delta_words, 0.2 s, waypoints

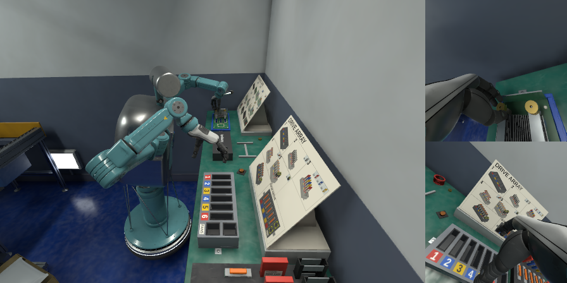R -25 461 654, 0 100 0, 98 0 -19, 96, tips 15 -12 123, 21 106 124, 4 106 125. L 12 637 1551, 1 100 0, 55 0 -84, 19, tips 15 -30 125, 24 -63 125, 6 -64 125. Base. Camera 701, -1 52 86, 100 3 0

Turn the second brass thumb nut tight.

R right 0t500500500i500500500 L down 2 cw 2 close 6t500500499i500505500m500505500
